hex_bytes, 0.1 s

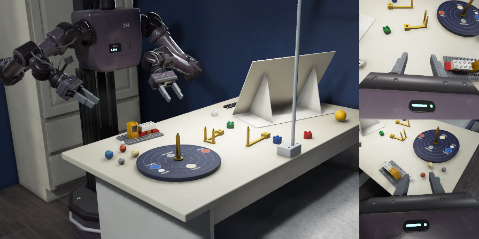R -317 423 1516, 81 58 -10, -13 0 -99, 45. L -37 483 1774, 47 61 -64, -80 -1 -60, 52. Base. Camera 604, -1 31 95, 100 3 0

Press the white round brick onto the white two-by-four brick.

80080080080080080097B7E36CA80D8037F27F8877800800800
